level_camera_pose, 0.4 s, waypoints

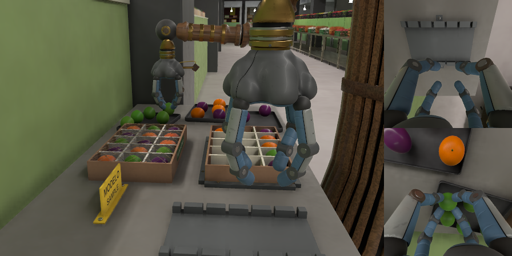R -95 310 1391, 0 100 0, -70 0 -71, 34, tips 0 -27 178, 26 0 178, 0 27 178, -27 0 178. L 111 215 514, 0 100 0, 77 0 64, 55, tips 0 37 179, 37 0 179, 0 -37 178, -37 0 179. Camera 1195, 0 28 96, 100 0 0
R476578598500600500430500429034t500500500i500500500m500500500r500500500 L528554379500600500577500564055t500500500i500500500m500500500r500500500

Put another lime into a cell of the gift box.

R476571598500600500430500429019t500506497i489500495m500490495r510500496
